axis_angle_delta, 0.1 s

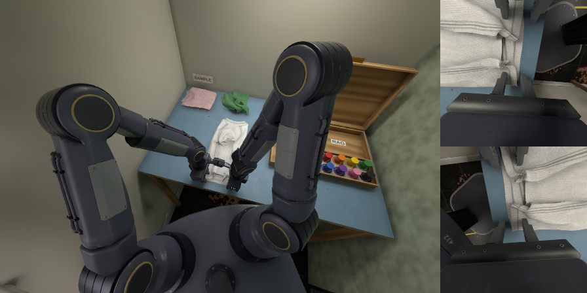R 273 -133 16, 6 11 -99, 86 -51 0, 37. L 333 -30 16, -5 -11 -99, -87 50 -1, 30. Base. Head -15 57. Camera 40 -19 706, 52 -14 -84, -26 -97 0

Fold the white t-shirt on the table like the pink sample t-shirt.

right position: 0.2 -0.2 -0.1; rotation: -0.26 -0.97 0.02 0.4; gripper: 3.1
left position: 0.2 -0.1 -0.3; rotation: 0.82 0.57 -0.02 0.6; gripper: 2.4
base: 0.0 0.0 0.0
head: 0.2 0.0
